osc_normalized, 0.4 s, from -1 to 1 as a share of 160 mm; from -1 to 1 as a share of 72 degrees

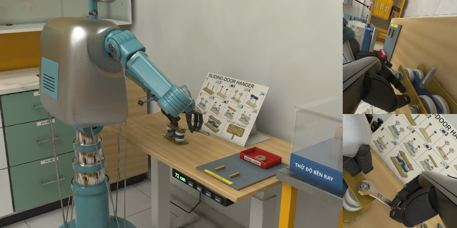R 420 -234 82, 2 3 -100, 98 20 2, 8, tips 15 36 124, 21 59 126, 4 60 126. L 404 -114 82, 46 -5 -89, 8 100 -2, 0, tips 15 -36 124, 16 -58 125, 7 -44 74. Base. Camera -769 -1653 749, 57 76 -31, 80 -60 0

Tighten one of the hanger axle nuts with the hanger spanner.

[0.047, 0.015, -0.002, 0.004, 0.009, 0.057, 1.00, 0.000, 0.000, 0.000, 0.000, 0.000, 0.000, 0.000, 0.000, 0.000, 0.000, 0.000, 0.000, 0.000, 0.000, 0.000, 0.99, 0.005, 0.012, 0.002, 0.000, 0.000, 0.000, 0.000, 0.000, 0.000, 0.000, 0.000, 0.000]
